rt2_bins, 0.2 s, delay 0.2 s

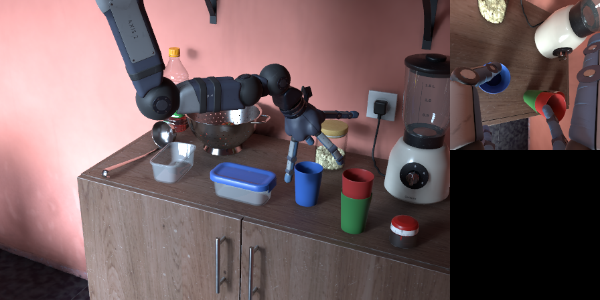R 375 -337 170, 48 -36 -80, -60 -80 0, 107, tips 0 -62 147, 115 0 129, 0 61 147, -115 0 129. Base. Camera -954 -729 790, 81 41 -41, 45 -89 1

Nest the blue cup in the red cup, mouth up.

0 132 137 115 129 129 134 71 128 128 128 128 128 128 128 128 128 128 128 128 128 128 128
